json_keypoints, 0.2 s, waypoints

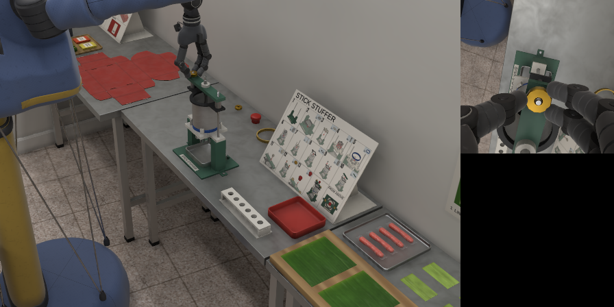R 566 -128 326, 0 -1 -100, 96 28 -1, 21, tips 0 -23 176, 15 20 177, -15 20 178. Base. Camera -200 -2009 1330, 36 75 -56, 90 -43 1
{"arm": {"points": [566.7, -127.2, 445.5, 546.8, -133.6, 325.6, 585.6, -122.1, 325.4], "thumb": [0.0, -23.1, 176.3], "index": [15.2, 20.2, 177.4], "middle": [-15.2, 19.7, 177.8]}, "base": [0.0, 0.0, 0.000]}

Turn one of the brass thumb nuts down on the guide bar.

{"arm": {"points": [566.5, -127.0, 445.3, 553.8, -130.9, 325.4, 578.5, -123.2, 325.3], "thumb": [0.0, -20.6, 175.3], "index": [15.2, 18.7, 176.9], "middle": [-15.2, 17.7, 177.3]}}
